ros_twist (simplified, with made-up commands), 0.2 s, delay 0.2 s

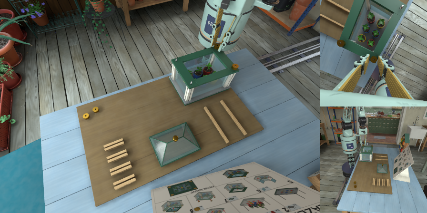R 454 174 180, 0 0 -100, -11 -99 0, 34. Base. Camera 1099 393 680, -37 -34 -86, -66 75 -1

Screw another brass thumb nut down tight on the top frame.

twist: {linear: {x: 0.000, y: 0.000, z: 0.000}, angular: {x: 0.00, y: 0.01, z: -1.51}}
gripper: {position: 0.018}
cmd_vel: {linear: {x: 0.000, y: 0.000}, angular: {z: 0.00}}
